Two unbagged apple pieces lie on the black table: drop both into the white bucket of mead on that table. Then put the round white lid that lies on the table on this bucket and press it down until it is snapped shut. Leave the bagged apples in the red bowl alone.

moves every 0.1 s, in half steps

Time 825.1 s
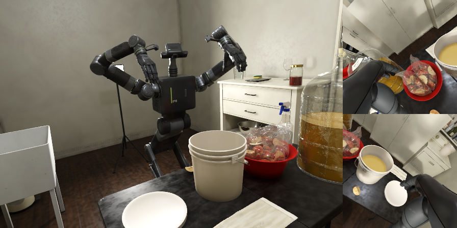C514 R469527525500600500548500412096t515488623i521606624m504606625r487607622l472604602e389502579 L577521538500600500452500588096t515512623i521394624m504394625r487393622l472396602e609505617

R503498501 L503498501
hold
R503500503503502497500
R505502502507504491500
R508504503510506483500e490512502
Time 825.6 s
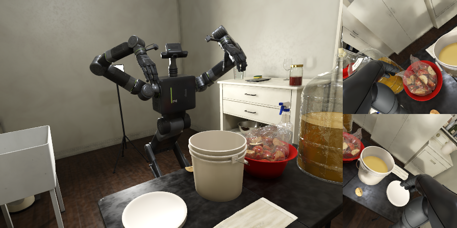C514 R469527525504600504547501412096t515488623i521606624m504606625r487607622l472604602e388502578 L577521538500600500452500588096t515512623i521394624m504394625r487393622l472396602e609505617

R511506506515510474500e487516505
R516508508521512468500e484520504 L501500502
R518506508527516461500e483526500
R523504508532518457500e480530499
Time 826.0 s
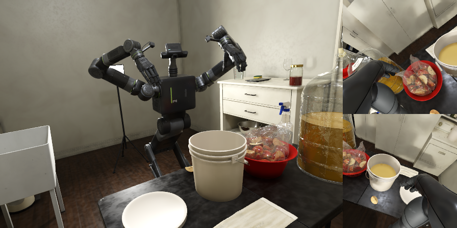C514 R473528527526595516540504408096t515488623i521606624m504606625r487607622l472604602e385506579 L577521538500600500452500588096t515512623i521394624m504394625r487393622l472396602e609505617

R525500507538520450500e478536498
R528496506545524445500e477540496
R529488503553526439500e476544495
R530482499560526435500e478548494
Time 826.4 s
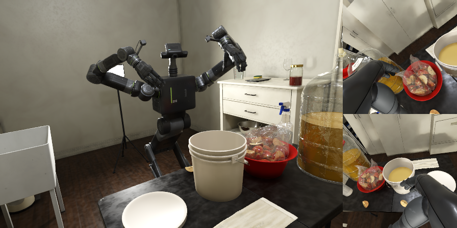C514 R480526529567564537528524407096t515488623i521606624m504606625r487607622l472604602e381514578 L577521538500600500452500588096t515512623i521394624m504394625r487393622l472396602e609505617

R527474493568528433500e478552489
R524470486575528430500e481556486
R521466476583528429500e482556483
R516468465591526431500e485558480
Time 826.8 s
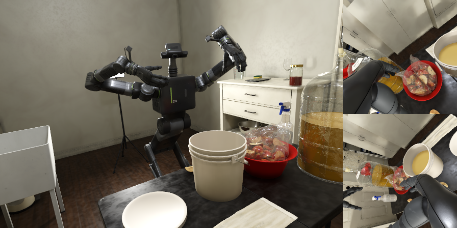C514 R486517525592499539532559426096t515488623i521606624m504606625r487607622l472604602e377525575 L577521538500600500452500588096t515512623i521394624m504394625r487393622l472396602e609505617

R512472454599524431500e491558473
R508484445605520435500e496558469
R508498434611516438500e501556465
R509516427616514440500e508554460
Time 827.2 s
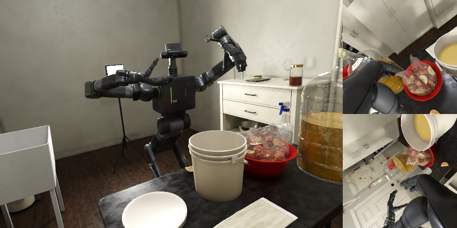C514 R487513514583445507554578468096t515488623i521606624m504606625r487607622l472604602e376537569 L577521538500600500452500588096t515512623i521394624m504394625r487393622l472396602e609505617

R515534425622512444500e509550459
R523554428622508450500e513542458
R533576437623504458500e518536454
R541598447626504464500e522532452
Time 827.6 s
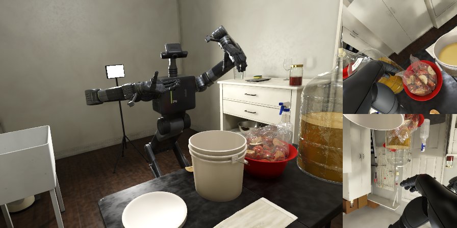C514 R490524496560440447579555527096t515488623i521606624m504606625r487607622l472604602e379547560 L577522538500600500452500588096t515512623i521394624m504394625r487393622l472396602e609506617

R549608461623504469500
R554622480622504476500
R558632498621504483500e529514456 Le500500500
R555634519615506492500e529504456
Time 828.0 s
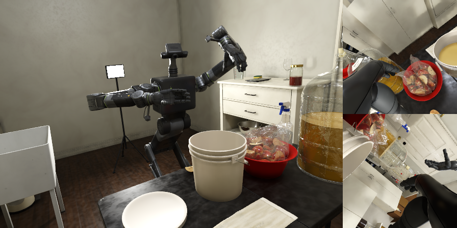C514 R500549489550492414586504550096t515488623i521606624m504606625r487607622l472604602e384552550 L577521538500600500452500588096t515512623i521394624m504394625r487393622l472396602e609506617

R553642535618510497500e533498454
R547644552610512505500e534496456
R533626560597514510500e531494464
R520614565590516515500e531490466
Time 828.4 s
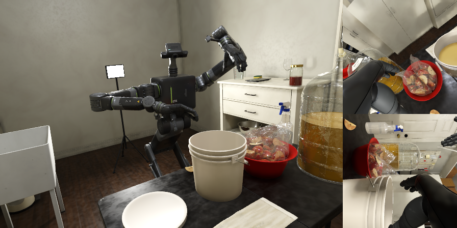C514 R508580498543557430590471532096t515488623i521606624m504606625r487607622l472604602e391551542 L577522538500600500452500588096t515512623i521394624m504394625r487393622l472396602e609505617

R509604570581518519500e527486470
R499590567569518521500e528486473
R492578566563518522500e525482477
R484566563555518523500e520478481
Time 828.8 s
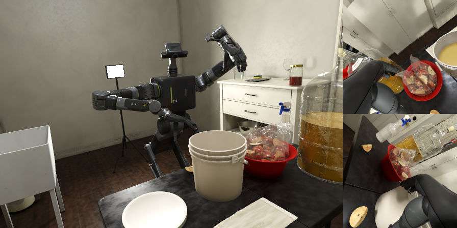C514 R507604515522593470597477502096t515488623i521606624m504606625r487607622l472604602e397548536 L577522538500600500452500588096t515512623i521394624m504394625r487393622l472396602e609505617

R481554555547518524500e523484482
R481542549538516524500e515486485
R482534540530514520500e514486488
R482526531524512516500e510488492
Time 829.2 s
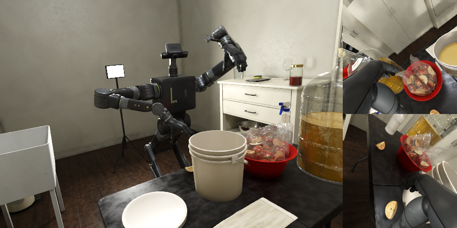C514 R502613525505600493599494487096t515488623i521606624m504606625r487607622l472604602e400545533 L577521538500600500452500588096t515512623i521394624m504394625r487393622l472396602e609506617

R488516524518508512500e506490493
R492510516510506509500e507494495
R497502508
hold
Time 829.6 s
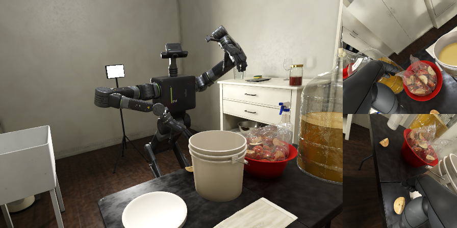C514 R500615527500600500598500483096t515488623i521606624m504606625r487607622l472604602e402544532 L577521538500600500452500588096t515512623i521394624m504394625r487393622l472396602e609505617

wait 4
R502496504
hold
R502496504
hold
hold
R500500500 L502502504m500501500r500501500
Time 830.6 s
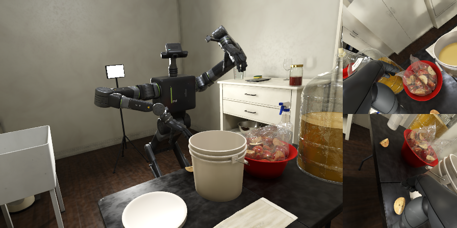C514 R501615528500600500599500483096t515488623i521606624m504606625r487607622l472604602e402544532 L577522538500600500452500588096t515512623i521394624m504394625r487393622l472396602e609506617

R507510491497500497500t500505501i500495501m500495500r500495500l500497502 L502520506499496498500t500496501i500505501m500505500r500505500l500503502
R512524478493500492500 L506544510497490499500
R523542460488502486500t500504501i500495501m500495500r500495500l500497502 L510574513497484497500t500496501i500505501m500505500r500505500l500503502
R528556447484502483500t500502500i500499500m500499500r500496500l500496502 L511596517497480497500t500494501i500503500m500501500r500504500l500503502
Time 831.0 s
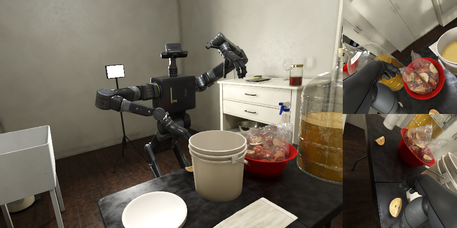C514 R504621521507600494598492482093t515493624i521600625m504601625r488601622l472601604e403547531 L578533539502600498445502583093t515508624i521400625m504399625r488399622l472399604e612509618

R529560445484502481500t500512502i500494501m500498500 L512608519496478495500t500479503i500510502m500505501e526532511
R525552451484502483500t500503500i500498500m500498500l500499500 L513608521496480495500t500495501i500502500m500502500e521530509
R520538464487500488500t500510501i500495501m500496500l501500500 L511608521496480495500t500484501i500508501m500506500e518532501
R512524478491500493500t500520500i500490501m500493500 L511608521496478495500t500509498i500496499m500500499e514536492
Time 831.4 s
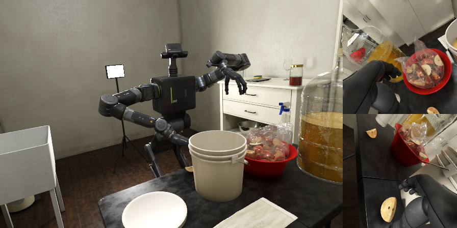C514 R510631512516597484597481483080t515502625i521595626m504598625r488599622l472599605e407555528 L580556543506600496433507574072t515493626i521408626m504404625r488401622l472401605e617516620

R506510489496500495500t500496499i500502499m500499500l500499501 L511606521496478495500m500499500e509536485
Ri500505499l500499500 L511608521497478497500e511540485
L510608520496478495500e506540478
L510608520496478495500
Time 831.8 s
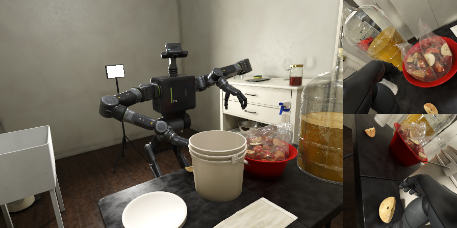C514 R510632511518597484596479483086t515497624i521598626m504598625r488599622l473595607e408557528 L583579547510599494422511562086t515504625i521402626m504402625r488401622l472401605e619524617

Rt500498500 L510608520498478494500
L510608520496478495500
L512606519496480495500e496558469
L510610520496480495500e493560468
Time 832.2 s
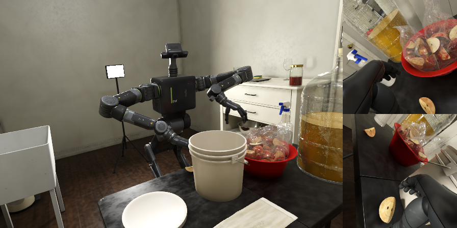C514 R510632511518597484596479483088t515495624i521598626m504598625r488599622l473595607e408557528 L585599550513599494415515551087t515504624i521402626m504402625r488401622l472401605e619535611

L510610520496478495500e494562470
R501496502 L512606519496478495500e488568470
L510600520496480495500e488566475
L509590518497482497500e488562481
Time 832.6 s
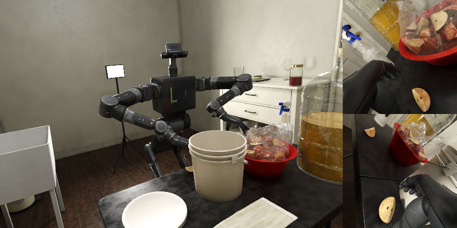C514 R510632511518597484596479483087t515495624i521598626m504598625r488599622l473595607e408557528 L587624554518598493409519536087t515504624i521402626m504402625r488401622l472401605e617549604

L508568514497486497500e490546487
L506544509499490498500
L502520506
hold
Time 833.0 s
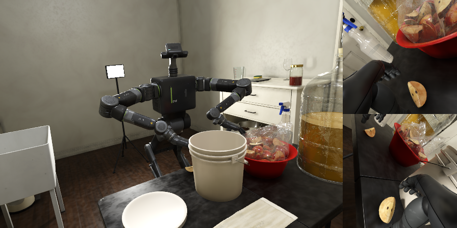C514 R510632511518597484596479483087t515495624i521598626m504598625r488599622l473595607e408557528 L588632555520598494407520530087t515504624i521402626m504402625r488401622l472401605e615556602

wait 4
L502496504
hold
hold
hold
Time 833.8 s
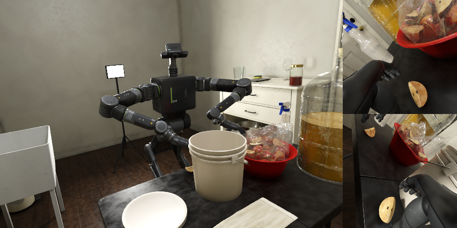C514 R510632511518597484596479483087t515495624i521598626m504598625r488599622l473595607e408557528 L589632555519598494407520530087t515504624i521402626m504402625r488401622l472401605e616556603

R503512497 L499508498
R508530493497500499500 L500518494
R509544490 L503532490497500499500
R507550491 L504540490
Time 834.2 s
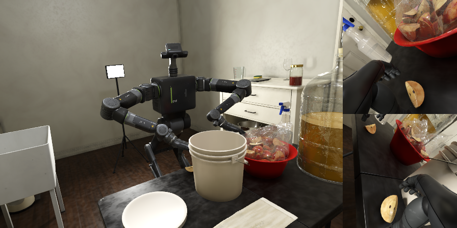C514 R511638509518597483596479484087t515495624i521598626m504598625r488599622l473595607e410561527 L589635554520598494407521530087t515504624i521402626m504402625r488401622l472401605e615559602

R505542491 L503542490
R505528496 L501534493e489516489
R504512498 L500526496
L501518497
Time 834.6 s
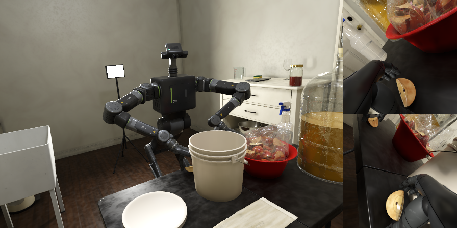C514 R512645507518597483596479483087t515495624i521598626m504598625r488599622l473595607e412565527 L589643552520598493407521530087t515504624i521402626m504402625r488401622l472401605e613563600

hold
hold
hold
Rt500506500i500495500m500494500r500495500l499493502 Lt500495500i500505500m500505500r500506500l500502501
Rt500511500i500489500m500489500r500489500l499488502 L501498502t500489500i500510500m500511500r500511500l501507503
